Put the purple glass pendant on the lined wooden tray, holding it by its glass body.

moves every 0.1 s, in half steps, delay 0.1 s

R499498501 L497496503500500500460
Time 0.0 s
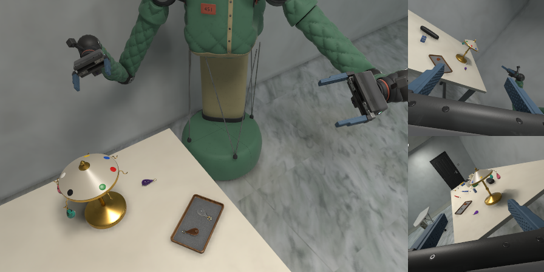C546 R400650462528507404408532475110e382735604 L575630401403507479478458588110e665695512

L490500501500500497460
L477506500500500494460
L453514499499500490460
L426520497499500484463
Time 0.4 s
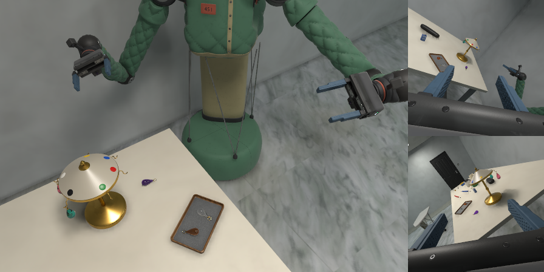C546 R400650462528507404408532475110e382735604 L570632401403511479476459588069e665694510

L411528496500500480500
L405530496501500479500
R499498504 L405530496500500477500
L405530496500500477500e463488446
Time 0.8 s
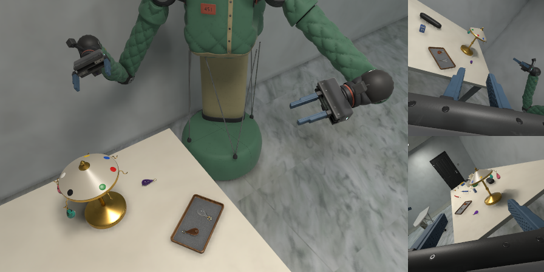C546 R400650462528507404408532475110e382735604 L552639400405524479471462588040e662691504

L419528499500500477500e463486449
L445520499501500476500
L445518499501500476500
L424526497500500477500
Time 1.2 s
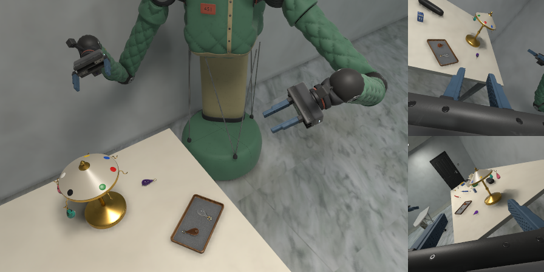C546 R400650462528507404408532475110e382735604 L536645399411540480465468588040e656687494

L408530496500500477500
L407530495500500477500
L407530495500500477500
L405530496500500477500
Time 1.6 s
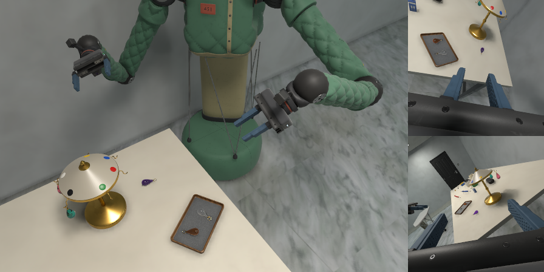C546 R400650462528507404408532475110e382735604 L516652398419555480461474588040e646683482

L405528496500500477500
L411528496500500480500e418492446
L408530496500500477500
L409532495500500477500
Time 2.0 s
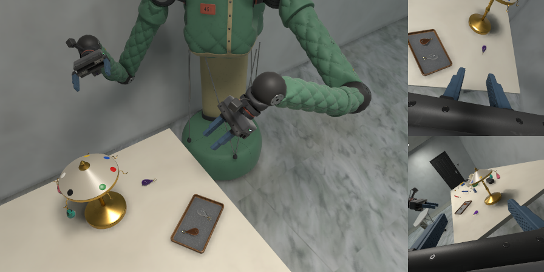C546 R400650463528507404408532475110e382735604 L495660397429568481457481588040e630680470

L411530496499500479500
L412532495499500479500
L415532495501500479500
L414536496501500479500
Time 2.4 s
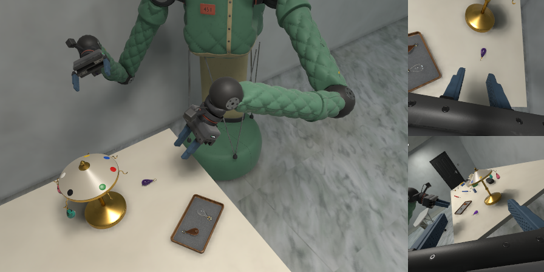C546 R400650463528507404408532476110e382735604 L472668395443580481455489589040e607674458

L414540496500500477500
L419542493499500479500
L429542494500500480500
L443542494500500483500
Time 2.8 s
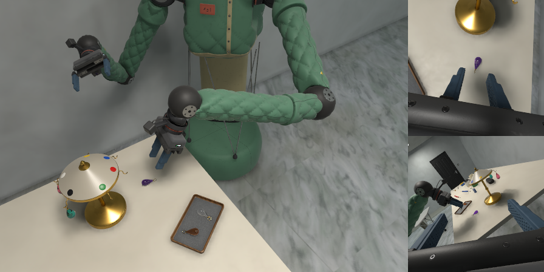C546 R400650462528507404409532475110e382735604 L455677394455587481454496589040e591670453

L463534497499500487500e442502496
L482524499499500493500
L496514501
hold
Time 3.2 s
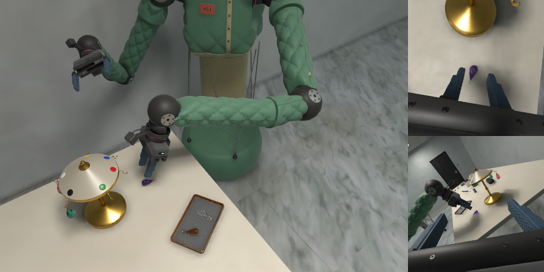C546 R400650463528507404408532475110e382735604 L448685393463591481454500589040e580670452

L501496501
hold
hold
hold
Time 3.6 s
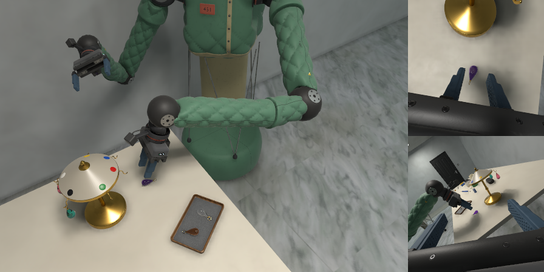C546 R400650463528507404408532475110e382735604 L448685393463591481454500589040e580670452

hold
L506494503
L506492503
L504494501
hold
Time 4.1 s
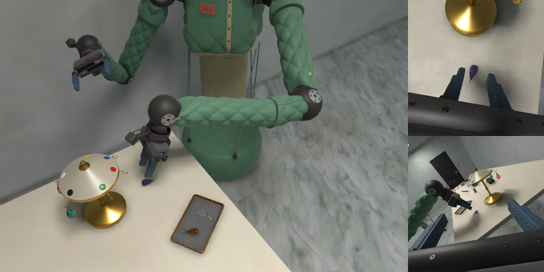C546 R400650463528507404408532475110e382735604 L448685393463591481454500589040e580670452

hold
L500508500
L499520499
L494534497
L493542496
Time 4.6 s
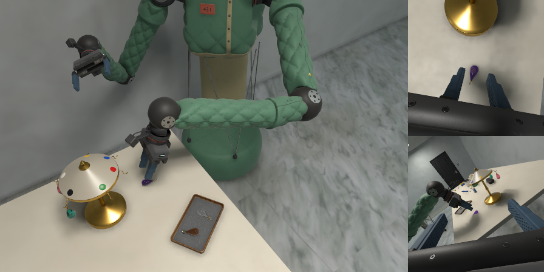C546 R400650463528507404408532475110e382735604 L448688392463591481454500589040e579672453

L496542496501498499500
L496534499
L496522499
L499510499
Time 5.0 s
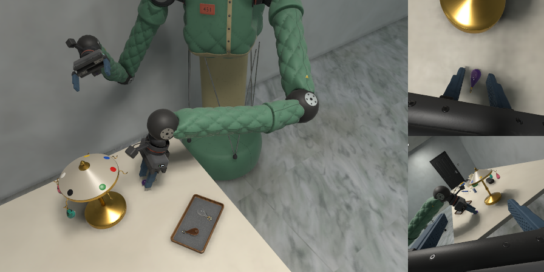C546 R400650463528507404408532475110e382735604 L446697391464591481453500588040e578674454

hold
L503498503
hold
hold
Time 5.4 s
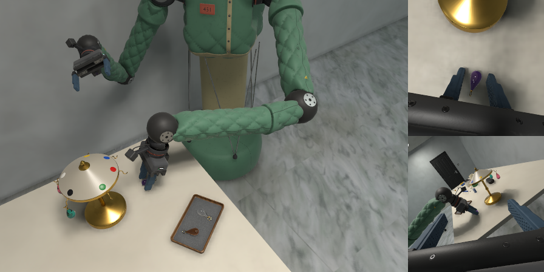C546 R400650463528507404408532475110e382735604 L446699391464591481453500588040e578675454

hold
hold
L501496501
L499496501
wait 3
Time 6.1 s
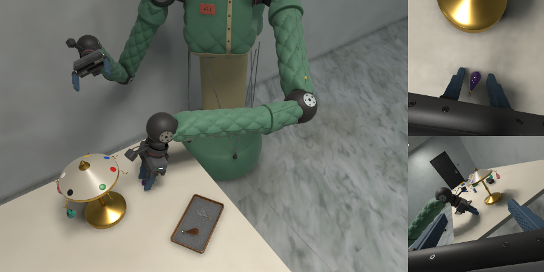C546 R400650463528507404408532475110e382735604 L446699391464591481453500588040e578675454

L503496503499500501473
hold
L501496501500500500500
L501496501
hold
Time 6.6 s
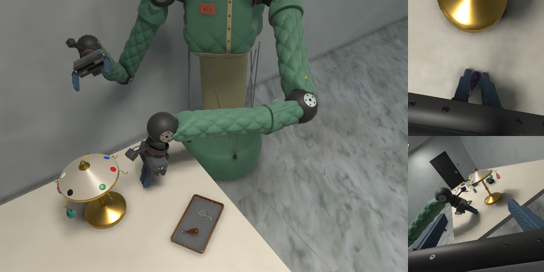C546 R400650463528507404408532475110e382735604 L446698391463591481453500588019e578675454

hold
L504492501500498500500
L507484501500492500500
L510470501500486500500
L514460500500480500500
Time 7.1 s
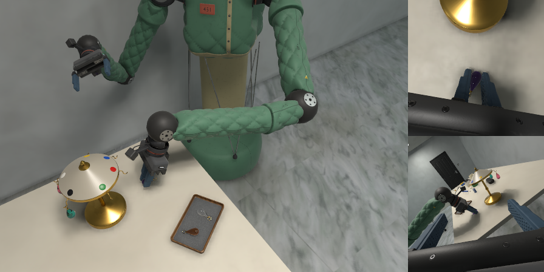C546 R400650463528507404408532475110e382735604 L447697391464591479449500586019e578674454

L523452491500474500500
L532450484501468499500
L540456477501466499500
L545464472501468499500
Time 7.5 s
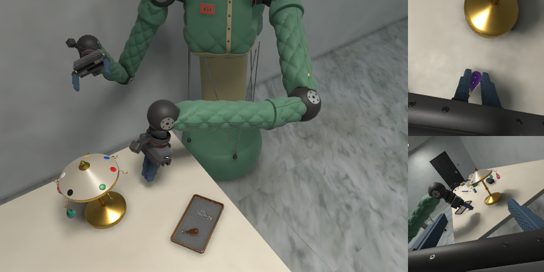C546 R400650463528507404408532475110e382735604 L452687388470591473432499574019e580670452

L549470465500468500500
L549478462500466500500
L551482460501466499500e499496499
L549484462501466499500
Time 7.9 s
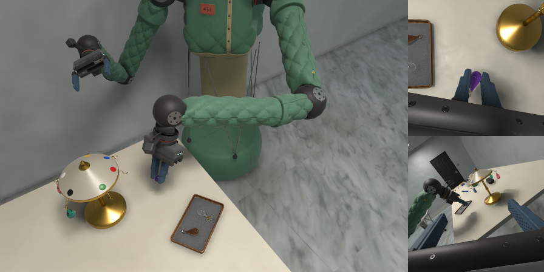C546 R400650463528507404408532475110e382735604 L461682381477592467418499557019e583667451

L549488462500466500500
L551492457499466499500
L551500457501466499500
L548506457501466499500
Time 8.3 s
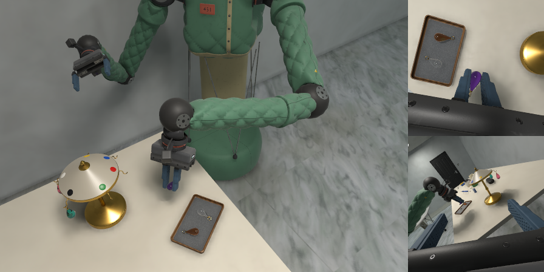C546 R400650463528507404408532475110e382735604 L473680370488592463405500531019e584666451

L548512457500466500500
L547516459499466499500
L541520465499470499500
L531518472500474500500
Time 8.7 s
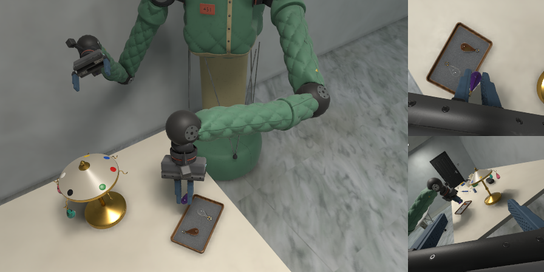C546 R400650463528507404408532475110e382735604 L481683362497592462400500508019e585665451

L520516483500482500500
L510510493500490500500
L504504499500494500500
L503498500
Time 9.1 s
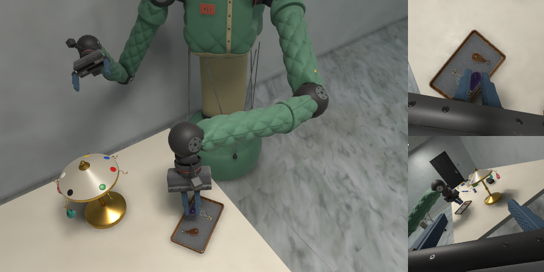C546 R400650463528507404408532475110e382735604 L486687357502592462400500494019e584666451

hold
hold
L503506500
L503514497
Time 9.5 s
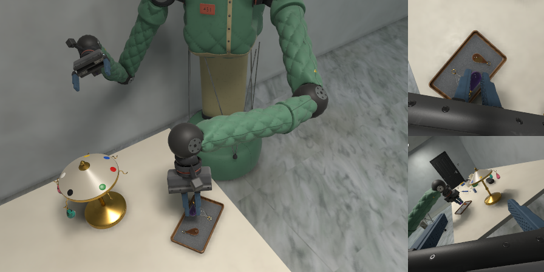C546 R400650463528507404408532475110e382735604 L486688357503593462400500493019e583666451

L501524496
L501530496
L503530497
L504522499
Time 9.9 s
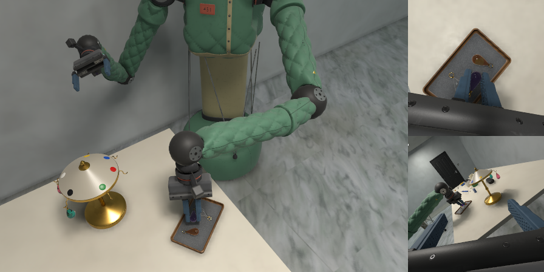C546 R400650463528507404408532475110e382735604 L486694355503593462400500493019e583668452

L503512500
L501506501
hold
hold
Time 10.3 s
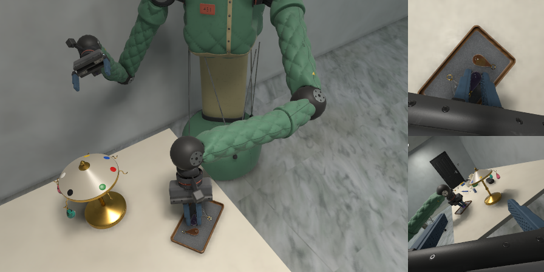C546 R400650463528507404408532475110e382735604 L486697355503593462400500493019e583670452

hold
L503496500500500500510
L501496501500500500508
hold
hold
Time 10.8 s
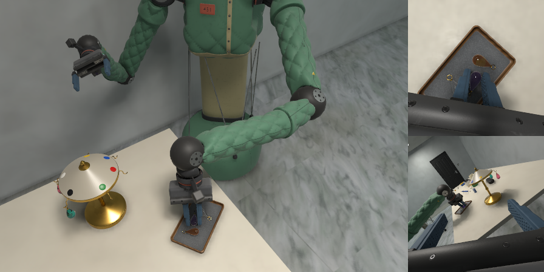C546 R400650463528507404408532475110e382735604 L486697355503593462400500493027e583669452

L503492503
L501484504
L501468507
L501450513e492488494
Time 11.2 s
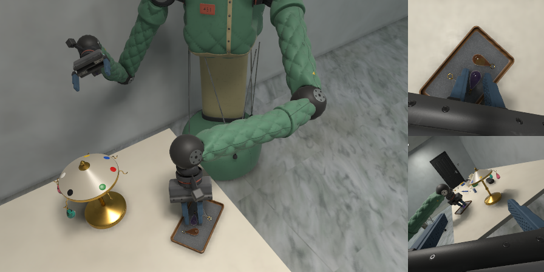C546 R400650463528507404408532475110e382735604 L486695356503593462400500493027e583669452

L501438518e493486493
L500432523e494480492
L500428523e494476492
L500430523e496470490
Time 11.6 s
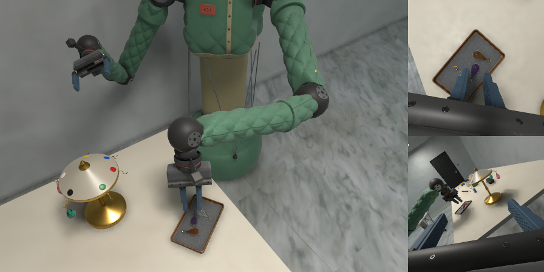C546 R400650463528507404408532475110e382735604 L486680360503592462400500493027e584664450

L501446521e503462489
L501460516e506462489
L501474510e501474493
hold
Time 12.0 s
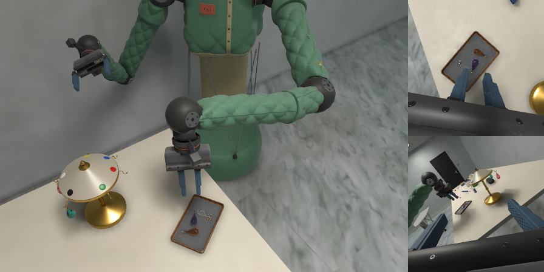C546 R400650463528507404408532475110e382735604 L485672363503592462400500493027e587657448

hold
hold
hold
hold
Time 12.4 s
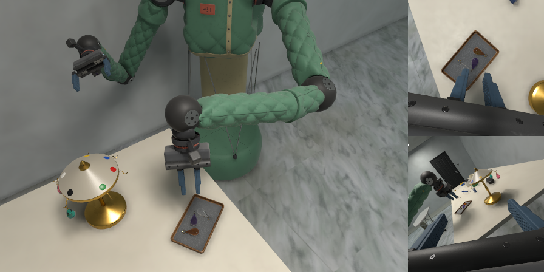C546 R400650463528507404408532475110e382735604 L485671363503593462400500493027e587657448

hold
hold
hold
hold
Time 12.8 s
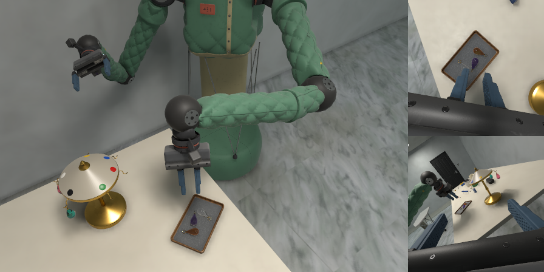C546 R400650463528507404408532475110e382735604 L485671363503593462400500493027e587657448

hold
